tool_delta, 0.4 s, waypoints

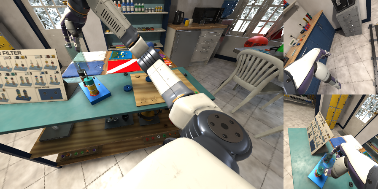R -301 138 445, -17 96 -21, -80 -1 60, 35, tips 15 12 124, 15 80 125, 6 45 63, -10 43 56, -22 42 51. L -569 242 -544, 0 100 0, 64 0 77, 96, tips 15 12 123, 21 -106 124, 4 -106 125, -13 -107 122, -28 -104 102. Base. Head -43 44. Camera 447, 0 69 72, 100 0 0

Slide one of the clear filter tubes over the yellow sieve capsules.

R473496605501501500484t501515498i502485498m500500500r500500500l501499501 L500500500
